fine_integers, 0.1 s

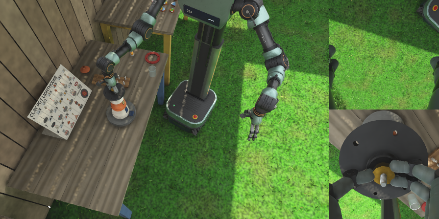R 661 -273 295, 0 0 -100, -36 -93 0, 19, tips 0 -21 129, 12 15 130, -12 15 131. L 467 511 338, 1 -1 -100, -83 -56 0, 126, tips 0 79 143, 12 -78 144, -12 -78 144. Base. Camera 1168 414 1444, -42 -26 -87, -54 84 0
66083,-27339,29494,30841,-5822,-39,1880,0,-2088,12915,1152,1523,13043,-1151,1480,13051,46696,51142,33814,27670,-14697,172,12610,0,7919,14289,1152,-7803,14423,-1152,-7795,14407,0,0,0

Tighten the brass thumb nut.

65980,-27326,29580,28576,-13012,2,519,0,-1940,12816,1152,1374,12944,-1152,1381,12951,46661,51144,33829,27681,-14703,172,12610,0,7971,14288,1151,-7758,14478,-1152,-7746,14468,-12,-1,0
